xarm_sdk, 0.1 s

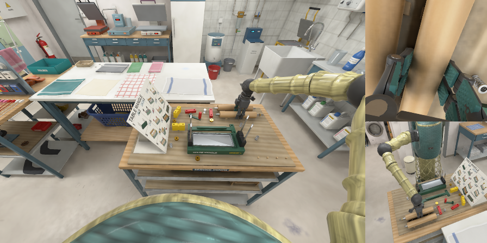R 903 -261 41, 0 0 -100, -99 -15 0, 49. Base. Camera 131 13 684, 69 12 -71, 18 -98 0
arm.set_servo_cartesian([902.9, -261.4, 41.0, 180.0, 0.0, -81.5])
arm.set_gripper_position(374)
base.move(0.0, 0.0, 0.0)

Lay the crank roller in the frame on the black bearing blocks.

arm.set_servo_cartesian([901.5, -261.7, 39.5, 179.8, 0.0, -81.7])
arm.set_gripper_position(231)
